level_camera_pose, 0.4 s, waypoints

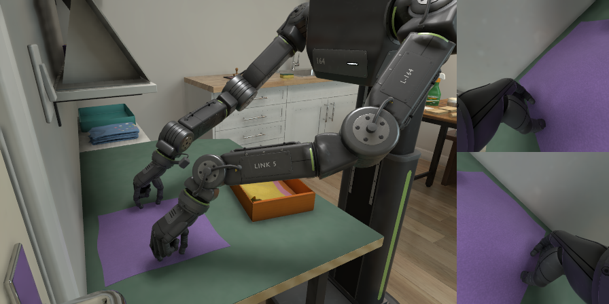R -224 423 690, 0 100 0, -90 0 -44, 20, tips 12 17 104, 13 62 105, 6 37 62, -8 33 55, -18 32 50. L -127 423 489, 0 100 0, 90 0 44, 20, tips 12 -17 105, 12 -63 105, 5 -36 63, -8 -34 56, -18 -33 50. Base. Camera 435, 0 37 93, 100 1 0
R444606422500600500410500456020t500500500i500500500m500500500r500500500l500500500 L468606372500600500590500544020t500500500i500500500m500500500r500500500l500500500 B500500500

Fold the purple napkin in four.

R444606422501600501410501456005t501510499i501490499m500500498r500501497l501501499 L468606372501600500590499544021l500500499
